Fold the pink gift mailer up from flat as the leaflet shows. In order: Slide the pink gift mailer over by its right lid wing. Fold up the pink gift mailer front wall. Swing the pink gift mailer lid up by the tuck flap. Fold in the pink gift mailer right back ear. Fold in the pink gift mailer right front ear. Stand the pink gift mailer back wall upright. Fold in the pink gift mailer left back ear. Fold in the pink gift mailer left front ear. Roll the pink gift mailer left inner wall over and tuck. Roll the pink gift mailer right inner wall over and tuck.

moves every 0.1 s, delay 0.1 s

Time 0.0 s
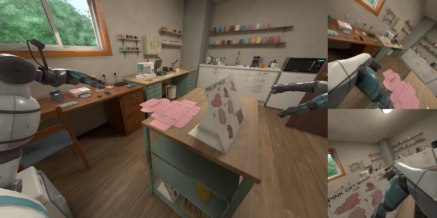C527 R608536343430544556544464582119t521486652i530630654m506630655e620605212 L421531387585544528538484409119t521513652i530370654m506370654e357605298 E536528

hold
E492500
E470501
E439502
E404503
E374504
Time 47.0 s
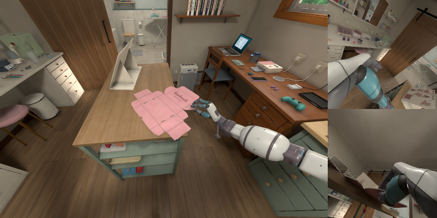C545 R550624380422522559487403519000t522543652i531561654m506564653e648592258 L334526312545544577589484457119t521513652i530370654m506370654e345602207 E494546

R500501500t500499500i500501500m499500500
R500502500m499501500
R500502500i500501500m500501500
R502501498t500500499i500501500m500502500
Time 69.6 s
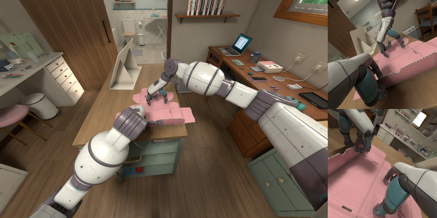C545 R489621387507600500400507493057t521504653i522611655m509554593e598571323 L469618345497598517519517403000t523459632i529441634m509444579e397635258 E494546

Ri500501500
Ri500502500
hold
Ri500503500
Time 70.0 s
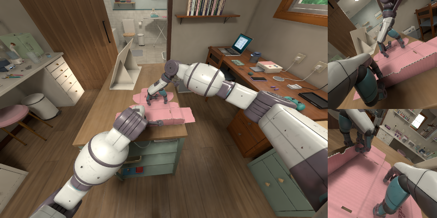C545 R488621387505600501400505493057t521504653i521610655m509554593e598572323 L469618345497598517519518403000t523459632i529441634m509444579e397635258 E494546

L500497503497500500500
L499493505494500500500
Ri500504500 L499490507493500500500
L499491507494500499500
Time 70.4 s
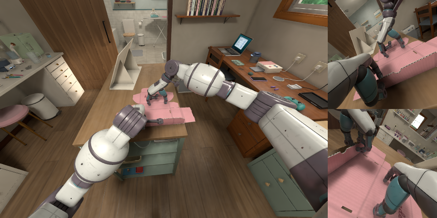C545 R488621387505600501400505493057t521504653i521610655m509554593e598572323 L469616346497599514519514403000t523459632i529441634m509444579e399635261 E494546

L499491506494500499500
Ri500504500 L499491507494499499500
L503489508495501500500e486476529
L503490508494501500500e453448540
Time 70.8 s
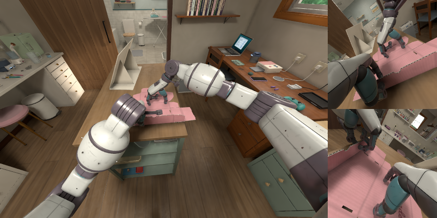C545 R488621387505600501400505493057t521504653i521610655m509554593e598572323 L469613347498600506520506402000t523459632i529441634m509444579e402633268 E494546

Ri500504500 L497489509492500500500e443434544
Ri501504500 L494486513488499498500e459437542
Ri501503500 L495482517485499498500e474442541
L497478523483500498500e483441541
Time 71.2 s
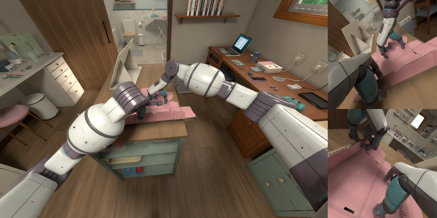C545 R489621387505600501400505493058t521504653i520612655m509554593e599573323 L469609350497600495519495402000t523459633i529441634m509444579e386612284 E494546

Ri502502500 L496478529481500497500e489440539
L496478533479500497500e496444537
L495481536479500497500e503449534
Ri503501500 L497487530484500497500e504461525
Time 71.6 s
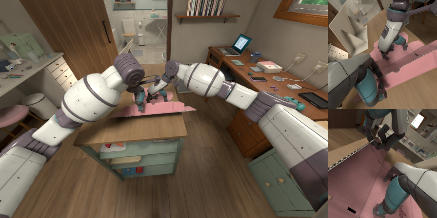C545 R489621388505600501400505494059t521504653i520613654m509554593e599573323 L468600358499595469519470407000t523460633i529441634m509444579e382588301 E494546

L498494518492500498500e499475512
L500503499503500500500e486485497
Ri503500501 L502512481515499501500e470486484
R500507498 L503520469523500502500e460485475
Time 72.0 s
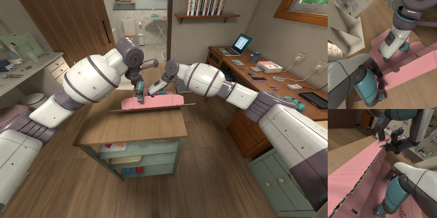C545 R488621387505600501400505494059t521504653i521613654m509554593e598572323 L467596364501590456519457412000t523460633i529441634m509444579e382576306 E494546

L503526466525500502500e461487473
R500501499i503499500 L502529470524500502500e471499474
R500490499 L502533473523500502500e480514474
R499474500 L502532478521500501500e487520476
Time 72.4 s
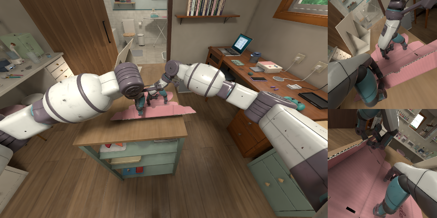C545 R489621387505600501400505494059t521504653i522614655m509554593e599572323 L468605353498599487520488403000t523460633i529442633m509444579e368572297 E494546

R499459500i499499500 L502527482518500501500
R499453499i498500500 L501520487514500501500
R500455499 L501515492509500501500
R500463500i499500500e499480506 L501509496505500500500
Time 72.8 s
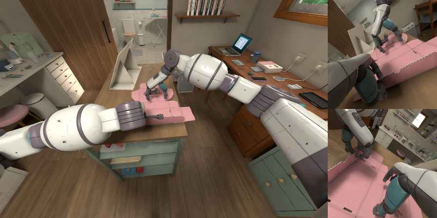C545 R489607387507600501400507493058t521504653i523612655m509554593e599566325 L469616346497599513520513403000t523460633i529442633m509444579e364580289 E494546

R500475501
R500486501
R500494500 L500502500
hold
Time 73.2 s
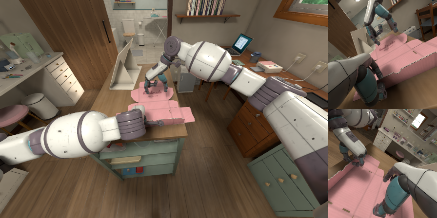C545 R489596387507600501401507493058t521504653i522612655m509554593e598560327 L469618345497598518520518404000t523460633i529442633m509444579e363581288 E494546

hold
hold
hold
R496497505499511499500t500501500i500498500 Lt502486495i503513489
R491494510498523498500t500505500i500494500 Lt501495498i501505496
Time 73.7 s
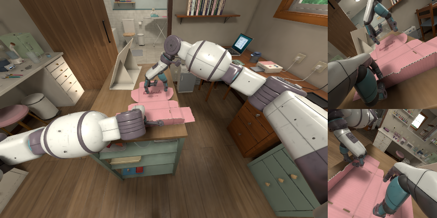C545 R489595387507600500400507494058t521504653i522612655m509554593e598560327 L469618345497598518520518404000t523460633i529442633m509444579e363581288 E494546

R488492513498528497500t500508500i500491498 Lt500501500i500500501
R489492512498528497500t500509496i500495500 L500500500i500499500
R489492512498529497500t500505498i500495495e496485504 L500489500t500501500i500499501
R489492512499529498500t500503497i500497495 L500475501t500501500i500499500
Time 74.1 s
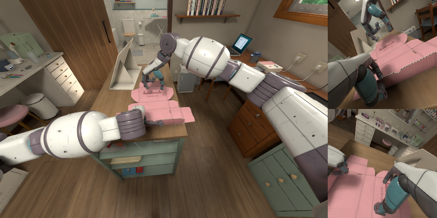C545 R485592391510599493406512531045t522513652i522604654m509554593e596556328 L469617345497598517520518404000t523461633i529441634m509444579e363581288 E494546

R489491512499529497500t500503499i500496500 L500463501t500503500i499497501e500482511
R489491512499529497500t501513501i501488500m500500497 L499460500499502501500t501507500i499490501m500501504e499479511
R488491514498531497500t500499500i500500499m500501500 L494464502499507502500t501508501i497482501m500502508e491477502
R488491516498534496500t500501499i500500499 L488474504499512502500t501509502i498481501m500502509e480476489
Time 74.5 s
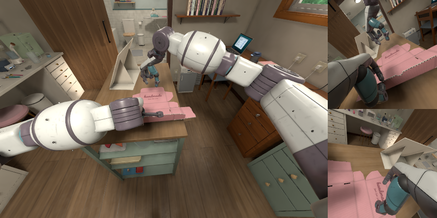C545 R480588396510598485427517566034t522520651i522595651m509554592e592551331 L469603345497598517518517403006t523466633i528434635m509445581e363575291 E494546

R487492517498533496500t500508500i501493499m500500498 L479485507498520503500t501509501i498483500m500501509
R487493518498531496500t502522498i503480496m500499496 L473492509497527504500t499509505i498487500m500500506
R489496519497527496500t502521498i503479495 L470497510497530504500t497510511i498488500m500499504
R491498520497523496500i501489497m500500496 L470499510498531504500t497510515i498489506
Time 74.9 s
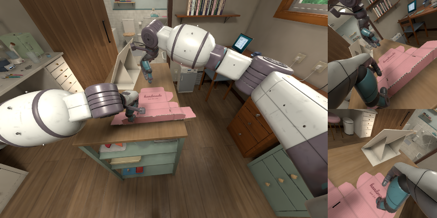C545 R475585403506597476463524590016t523532650i524583648m509554590e582545335 L460597348495599516487515402027t524477636i525413635m509446591e352565283 E494546

R493501520497518497500t500503499i500499500m500500496 L470501510498531504500t499508513i497489511m500500501e469475456
R494503521498515497500t498476500i497523503m500501505 L470501511497531504500t502509509i497489516e475475463
R495505522498510498500t498479503i497518502m500500505 L470501511497531503500t501511504i498491513m500500501
R495508523497507498500t499492503i499506500m500500502e474495503 L470500511497531503500t501512502
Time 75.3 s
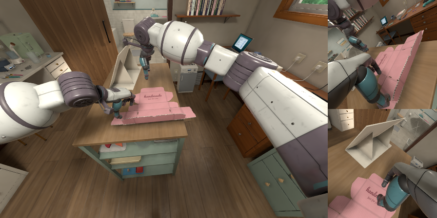C545 R473586411503595470488530595022t523529649i523589649m509554589e570542338 L449597352494599514447509416047t522489652i522398650m509446592e339556267 E494546

R495512528496503499500t501513501i502486497m500500496e470496503 L470501511497531503500t499510500i500492503
R495514534495501499500t501516499 L471500511497531504500i500494501
R496518538494500499500i501492498m500500496 L470502511497531504500t500502500
R496518538494500499500t500503499i500499499m500500496 L470503511497531504500t499499500
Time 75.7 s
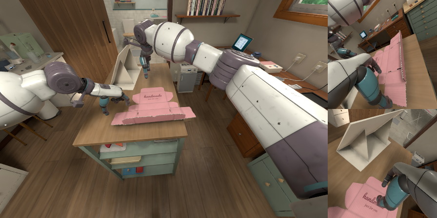C545 R471591423503593463492537593012t523534651i524581646m509554587e557541340 L437597357493599514416502446063t522501653i521389655m509445593e335550261 E494546

R496515530496500499500t500499500i500502500m500500496 L473507510497528504500t499498500
R497510520t500497500i499503500m500500496 L477511508498525504500t499497500
R499504510t500497500m500500496 L483517506498519503500t500497500
R501501504501500500500t500497500i499502500 L488522504498513503500t500497500
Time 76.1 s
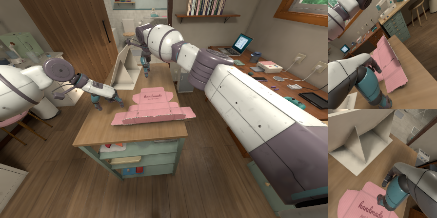C545 R470596434504590457492543590013t523534650i524582646m509554582e537540339 L427601361493599514402496481061t521498653i521389655m509445593e337551263 E494546

Rt500497501i500502501m500501497 L494530502498507502500e503507505
L497535501
Rt500498500i500502500m500501499 L499535501
Rt500499500 L500531500
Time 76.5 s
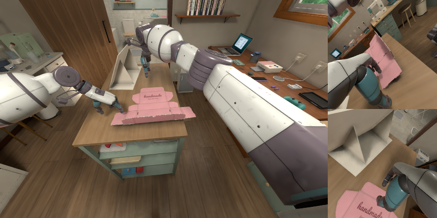C545 R470596434503591458492542590018t522531651i524585647m509555579e535540339 L424612362492599513401493490059t521496653i521389655m509445593e338554265 E494546

R500499500i499500500 L500524499
L500517499
L500512500
L500515500
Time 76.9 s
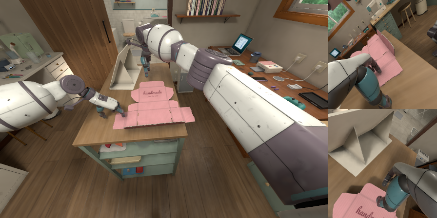C545 R470595435503591458492542590020t522530651i524585647m509555579e535540339 L424620362493599513401494490058t521496653i521390655m509445593e339558265 E494546

L499516501i501498500
Rt500501500 L499515501
L499515501499500504500
Li502497500
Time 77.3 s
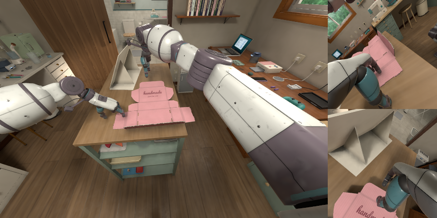C545 R470595435503591458492542590019t522531651i524585647m509555579e535540340 L424621362496599514401497490058t521496653i520390654m509445593e338559264 E494546

hold
Li502496501
R500502503
R500503504 Li502495501
L500514501
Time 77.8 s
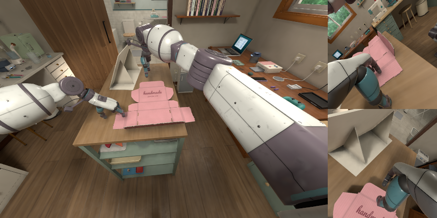C545 R470595435503591458492542590019t522531651i524585647m509555579e535540340 L424621362496599514400498491057t521496653i521390655m509445593e338559264 E494546

Li502494500
R500502503
R500502503 Li502494500
R500503503
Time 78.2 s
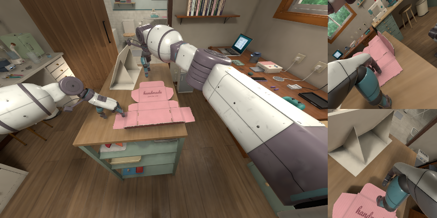C545 R470596435503591458492542590019t522531651i524585647m509555579e535540340 L424620362497599514400498490058t521496653i521390655m509445593e338559264 E494546

R500508502 Li502493500
R500516502
R501526501
R501533500
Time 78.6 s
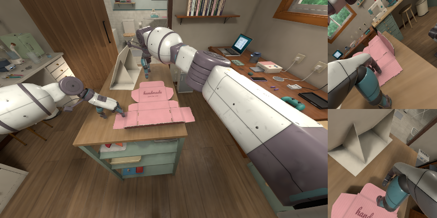C545 R470599435503591458492542590019t522531651i524585647m509555579e535541340 L424620362496599514400498490058t521496653i521390655m509445593e338559264 E494546

R502533498500499500500e509514501 Li502493499
R501526495
R502515490 Li502492499
R502507485i500499499
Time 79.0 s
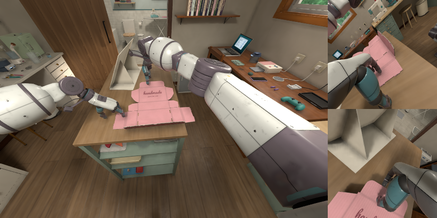C545 R471610433504591458491542590019t522531651i524585647m509555579e538547339 L424621362496599514400498490058t521496653i522389655m509445593e338559264 E494546

R503500483i500499500
R503495484
R502485488i500501500
R501476491i500500499
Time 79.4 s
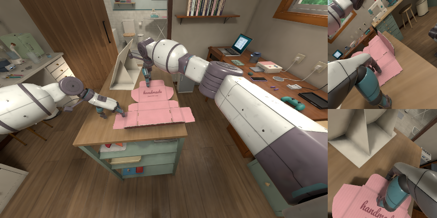C545 R472609426504591459491541591019t522531651i524586647m509555579e549550340 L424621362496599514400498490058t521496653i522389654m509445593e338559264 E494546

R500473490i500498499
R501471488 L501514500i502492500
R502466483i500498500e518483501
R502461477501500500500t500499500i500498499m500501500
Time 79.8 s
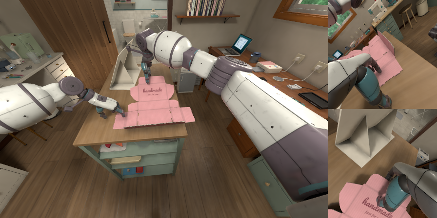C545 R472597420504591459492541591020t522531651i523587647m509555579e555546340 L424621362496599514400498490058t521496653i522389655m509445593e338559264 E494546

R504460470503500500500t500499500i500497499
R504462465504500501500t500501500i500496499
R505467461504500501500t500501500
R505471458504500501500e533489495 Li501492499
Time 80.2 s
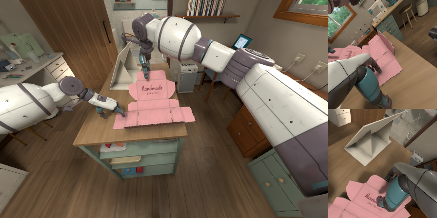C545 R473581407503593465492536593020t522531651i523587647m509556578e567540339 L424621362497599514400498490058t521496653i522388655m509445593e338559264 E494546

R506475455504500501500i500498499
R506478454504500501500
R506483452503499500500 Li502495499
R506486451502499500500t500499500e520494495 Li502496500
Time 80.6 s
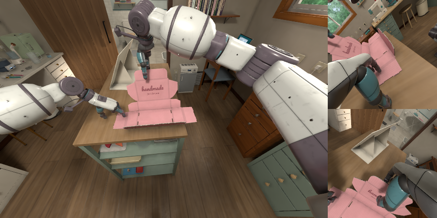C545 R475571388502596472491528596019t523531651i524586646m509556579e580537337 L424621362496599514400498490060t521496653i521385654m509445593e338559264 E494546

R506491450499500500500i500499500e518495495 Li502497500
R506496450496500499500e514498496
R506501450494500499500t500499500i499500500e511497497 Li502498500
R505505451494500499500i500499500e513487496
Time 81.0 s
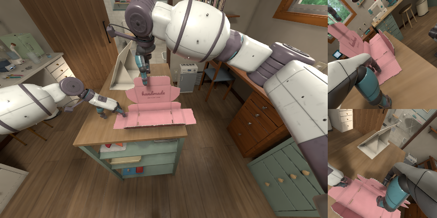C545 R477567367503596472491528596020t522531651i524586646m509556579e588536334 L424621362496599514400498490060t521496653i521386654m509445593e338559264 E494546

R505510451494500499500e512489496 Li502499501
R505515452495500499500t500495500i500503500e509500497
R505522453494500499500t500490501i499507501m500499502e509504497 Li502500501
R505526456494500499500t500489501i499508501m500499504e509496497
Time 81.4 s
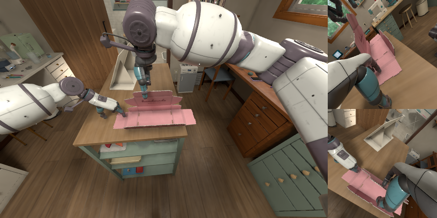C545 R479571346503594467491533594023t522528651i523588647m509556579e593533333 L424621362497599515400498490060t521496653i521386654m509445593e338559264 E494546

R505529460495500499500i499506501m500499506e509498497
R505535461495500499500m500499505e506512498 Li502500500
R504538465495500500500t500499500e504520498 Li502500501
R504543469495500500500t500501500i500499500e503525498 Li502501501
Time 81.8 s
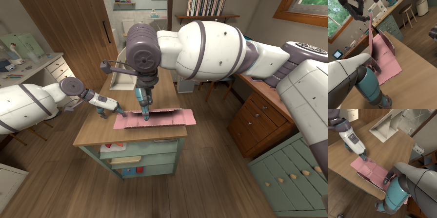C545 R481583328504592462492539592036t522519652i522595648m509554585e596534332 L424621363496599515400498490059t521496653i521386654m509445593e338559264 E494546

R504545474t500503500i500498500e502526498 Li502502501
R502540480t500504500i500497500m500500499
R501526489t500504500i500496500
Rt500503500i500496500m500501498
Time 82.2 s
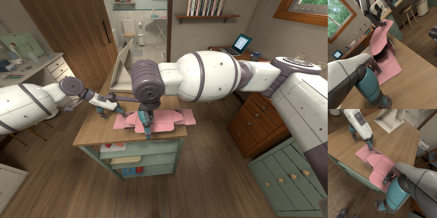C545 R482599317504591459492542591032t522522652i522593648m509554585e597544331 L424621362497599514400498490059t521496653i521387655m509445593e338559264 E494546

R499501502t500503500 Li502502500
R499493506t500503499i500497499m500500498
R498473519t500504499i500497499m500500498
R496454533501500500500t500504499i500497499 Li503503501
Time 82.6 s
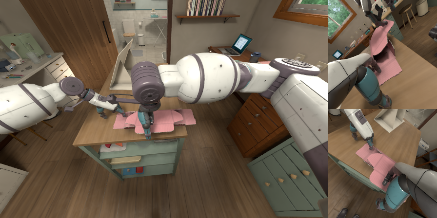C545 R482597318504591459492542591026t522525652i523589647m509555583e597545330 L424621362497599514400498490059t521496653i521387654m509445593e338559264 E494546

R494447543503500500500i500498500e496467503
R493452548504499500500t500503500i500498500m500500499e496467502
R493459553504499500500t500503500i500498500m500501498
R493466558505500501500t501502500 Li502504502
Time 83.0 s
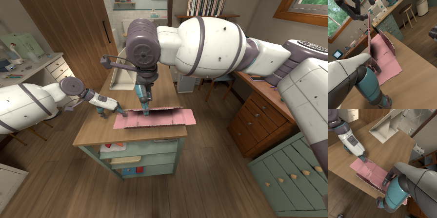C545 R480577335504593462491538592021t522529651i523586647m509555581e596533331 L425621362496599514401498490059t521496653i521387654m509445593e338559264 E494546

R493475562505500501500m500501498 Li502504502
R492482565505500501500t500497500i499502500m500500499e490488503 Li502504502
R491491567505500500500m500499500
R491497568505501500500t500498500i500501500 Li503504501
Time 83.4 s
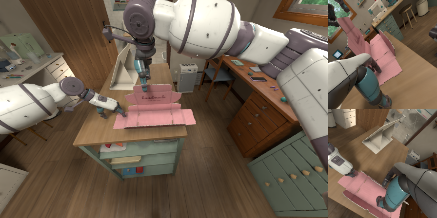C545 R478567360503595468491532594022t523529651i523586647m509556579e592527333 L425621362497599515400498490059t521496653i521388655m509445593e338559264 E494546

R492501566504500500500t500501500i500499500 Li503504500
R493498562503500501500t500503500i500498500e482497505
R494489550501500501500m500501499
R495480538
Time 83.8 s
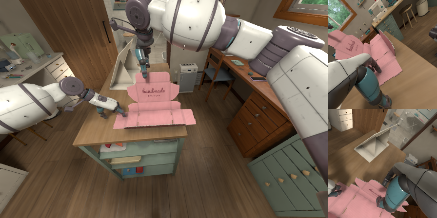C545 R476565385503596471491529595020t522530651i524586647m509555580e584526335 L425621362497599514400498490059t521496653i522388655m509445593e338559264 E494546

R496482525500500500500t500501500i500499500
R497490516
R498497509t500501500 Li502505501
hold
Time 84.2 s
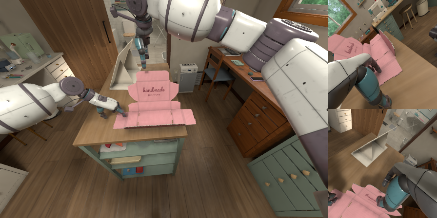C545 R475558394503595470491530595019t523531651i524585647m509556579e578522337 L425621362497599514401498490059t521496653i521388654m509445593e338559264 E494546

hold
Ri500499499
hold
hold
R498502502i500501501
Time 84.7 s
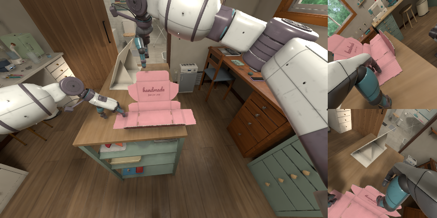C545 R474558394503596471491529595018t523531651i524584646m509556579e578522337 L425621362497599514400498490059t521496653i521388654m509445593e338559264 E494546

Rt500499500i500501501
Li502506501
Rt500500499
Ri500499499 Li503506501
R502503502t499500500i499500500 L498512500
R509504502501497501500t500492502i499508504m500499504 L498507500
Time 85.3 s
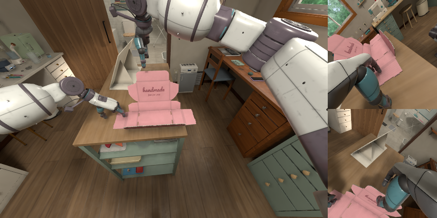C545 R474558394503596471491529595019t523531650i524585647m509556579e577522337 L425621362497599514400498490059t521496653i521388654m509445593e338559264 E494546

R521505503503494503500t499480503i498520507m500498509 L499498500
R540506503505489506500t499475502i498524507m500500510e551512487 L502485500e500489505
R555507501506485508500m500500508e567518479 L510474499500501504500i501506501
R565507500508482509500i500509501m499500506e577522470 L526474497501501503500i498498500
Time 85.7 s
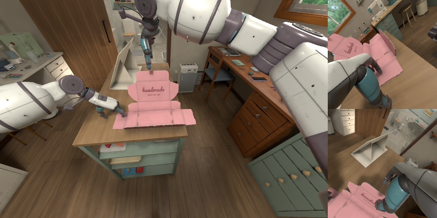C545 R482560394502597475482525595043t522515653i522603653m509554587e589525333 L425619361494599513401495490056t521496653i524393655m509445593e339557264 E494546

R568508499508481510500i500503500e575526465 L541485495501501502500i498495499
R568509501508481510500e573526459 L550495496502501501500i498495499
R568512502508481510500m500500501e568526455 L553500497502502500500
R567511502508481510500e561524453 L555500497503502500500
